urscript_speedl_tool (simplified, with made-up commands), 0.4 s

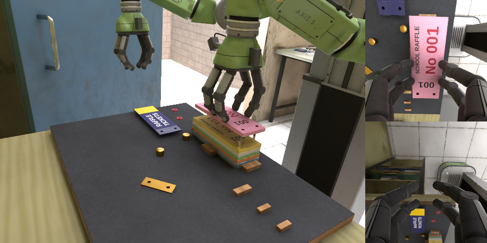R -133 219 844, 7 99 -12, 83 0 56, 23, tips 18 -20 147, 18 20 147, -18 20 147, -18 -20 147. L 113 222 529, 0 100 -1, 86 0 52, 41, tips 18 28 146, 18 -29 146, -18 -29 146, -18 31 146. Base. Camera 1235, 2 43 90, 100 -6 0

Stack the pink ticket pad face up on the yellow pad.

right: speedl(in_tool([0.000, 0.000, 0.000, 0.00, 0.00, 0.00]), a=5)
right: rq_move(208)
right: set_thumb([0.000, 0.000, 0.000])
right: set_index([0.000, 0.000, 0.000])
right: set_middle([0.000, 0.000, 0.000])
right: set_ring([0.000, 0.000, 0.000])
left: speedl(in_tool([0.004, -0.001, 0.032, 0.00, -0.02, 0.00]), a=5)
left: rq_move(202)
left: set_thumb([0.000, 0.000, 0.000])
left: set_index([0.000, 0.000, 0.000])
left: set_middle([0.000, 0.000, 0.000])
left: set_ring([0.000, 0.000, 0.000])
set_base([0.000, 0.000, 0.000])
